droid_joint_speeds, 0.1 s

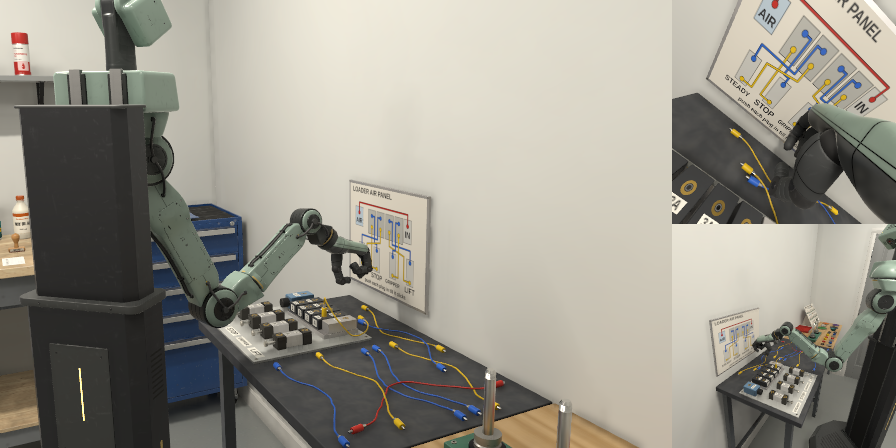R joints 34 19 108 -9 -78 7, 594 -369 126, 13 -18 -98, 71 -67 21, 13, tips 23 34 129, 23 79 131, 8 52 90, -13 48 80. Torso joints 668. Base. Camera -1187 -768 651, 95 24 -19, 25 -97 0

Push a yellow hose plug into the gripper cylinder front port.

[0.50, 0.19, -0.85, 1.24, 0.30, 0.35, 0.89, 0.000, 0.000, 0.000, 0.000, 0.000, 0.000, 0.000, 0.000, 0.000, 0.000, 0.000, 0.000, 0.000, 0.000, 0.000, 0.00]
